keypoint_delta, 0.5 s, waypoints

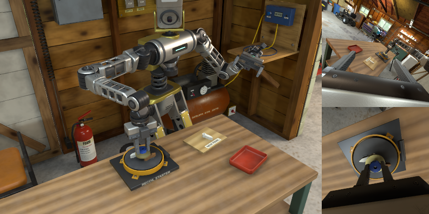R -94 660 862, 0 100 0, 89 0 45, 31. L 389 509 1264, -45 7 -89, -85 -32 41, 110. Base. Camera 745, -2 49 87, 100 4 0

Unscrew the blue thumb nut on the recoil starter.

R500501500487500493514500507 L500500500 B500500500
